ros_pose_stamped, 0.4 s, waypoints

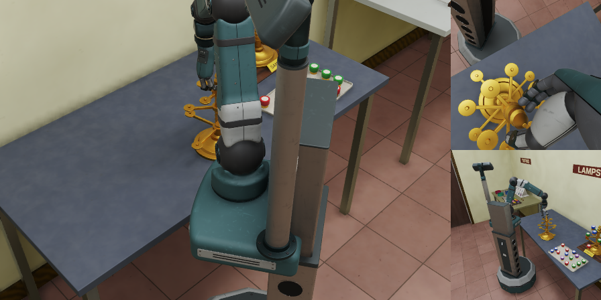R 212 -402 270, -20 -57 -80, 26 76 -60, 42, tips 15 18 125, 24 76 126, 7 75 125. Base. Camera -133 994 1240, 17 -73 -66, -97 -22 0
pose: {position: {x: 0.2118, y: -0.4022, z: 0.2701}, orientation: {x: -0.158, y: -0.935, z: 0.312, w: 0.053}}
gripper: {position: 0.0421}
thumb: {thumb_x: 0.0154, thumb_y: 0.0182, thumb_z: 0.1247}
index: {index_x: 0.0241, index_y: 0.0755, index_z: 0.1258}
middle: {middle_x: 0.0069, middle_y: 0.0750, middle_z: 0.1254}
base: {forward: 0.0000, left: 0.0000, turn_left: 0.000}

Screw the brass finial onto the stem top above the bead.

pose: {position: {x: 0.2103, y: -0.4018, z: 0.2676}, orientation: {x: 0.105, y: -0.942, z: 0.316, w: -0.036}}
gripper: {position: 0.0291}
thumb: {thumb_x: 0.0154, thumb_y: 0.0260, thumb_z: 0.1248}
index: {index_x: 0.0242, index_y: 0.0660, index_z: 0.1260}
middle: {middle_x: 0.0059, middle_y: 0.0677, middle_z: 0.1255}
